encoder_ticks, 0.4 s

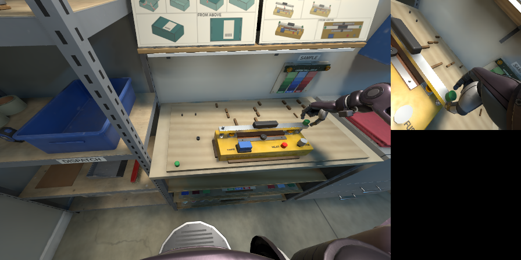R joints 82 80 -80 68 106 -59 -32, 489 -510 157, 0 0 -100, 97 26 0, 18, tips 13 18 104, 13 61 105, 5 37 61, -8 33 53, -19 34 48. Torso joints 687. Base. Camera 129 -9 546, 66 -4 -75, -7 -100 0
2979,2961,1138,2825,3259,1376,1685,18,13,18,104,13,61,105,5,37,61,-8,33,53,-19,34,48,687,0,0,2048

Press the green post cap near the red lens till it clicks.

3003,2961,1153,2824,3243,1341,1695,19,13,18,104,13,61,105,5,37,62,-9,33,54,-18,33,49,687,0,0,2048
